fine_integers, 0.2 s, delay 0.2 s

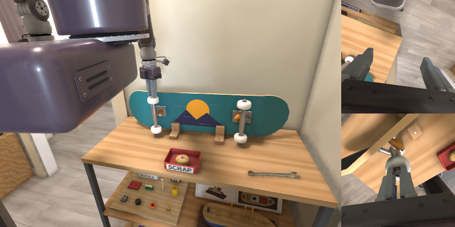R 569 -119 231, -1 -1 -100, -60 -80 1, 13. L 328 150 351, 0 0 -100, 0 100 0, 94. Base. Camera -231 -328 495, 90 15 -41, 13 -99 -6
56910,-11876,23063,29715,-9925,-153,1259,32797,14968,35076,-2,-31397,-15,9400,0,0,0

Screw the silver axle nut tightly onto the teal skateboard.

56936,-11847,23155,24661,-19352,-116,951,32817,14986,35066,-2,-31393,-22,9400,3,-10,0
